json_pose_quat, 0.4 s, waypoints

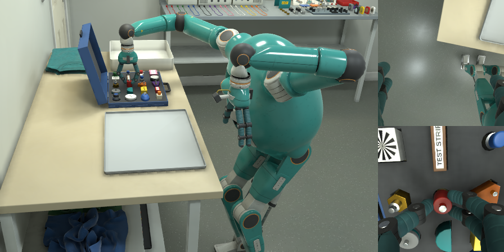R 494 -429 53, -1 2 -100, -99 14 1, 17, tips 0 -17 146, 12 16 147, -12 16 147. L 325 425 211, 1 0 -100, 0 -100 0, 126, tips 0 75 145, 12 -74 147, -12 -74 147. Base. Camera 832 1477 827, -29 -84 -46, -95 30 4
{"right": {"position": [0.494, -0.429, 0.053], "rotation": [0.002, -0.655, 0.756, 0.009], "gripper": 0.017, "thumb": [0.000, -0.017, 0.146], "index": [0.012, 0.016, 0.147], "middle": [-0.012, 0.016, 0.147]}, "left": {"position": [0.325, 0.425, 0.211], "rotation": [0.000, -1.000, -0.001, -0.004], "gripper": 0.126, "thumb": [0.000, 0.075, 0.145], "index": [0.012, -0.074, 0.147], "middle": [-0.012, -0.074, 0.147]}, "base": [0.000, 0.000, 0.000]}

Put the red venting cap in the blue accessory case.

{"right": {"position": [0.494, -0.429, 0.044], "gripper": 0.002, "thumb": [0.000, -0.010, 0.143], "index": [0.012, 0.011, 0.145], "middle": [-0.012, 0.012, 0.145]}}
